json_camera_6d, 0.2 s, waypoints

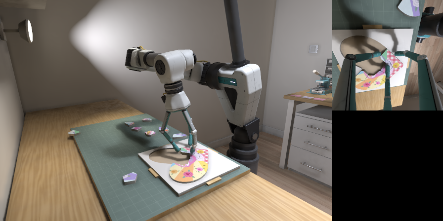R 71 129 712, 21 94 28, 98 -21 -5, 48, tips 0 -30 199, 26 16 199, -27 15 200. Base. Camera 1169, -3 -96 -28
{"arm": {"position": [0.071, 0.129, 0.712], "rotation": [-0.011, -0.282, 0.959, 0.977, -0.209, -0.050], "gripper": 0.048, "thumb": [0.000, -0.030, 0.199], "index": [0.026, 0.016, 0.199], "middle": [-0.027, 0.015, 0.200]}, "base": [0.000, 0.000, 0.000]}

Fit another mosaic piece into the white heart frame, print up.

{"arm": {"position": [0.065, 0.119, 0.711], "rotation": [-0.009, -0.279, 0.960, 0.978, -0.205, -0.050], "gripper": 0.048, "thumb": [0.000, -0.030, 0.199], "index": [0.026, 0.016, 0.199], "middle": [-0.027, 0.015, 0.200]}, "base": [0.000, 0.000, 0.000]}
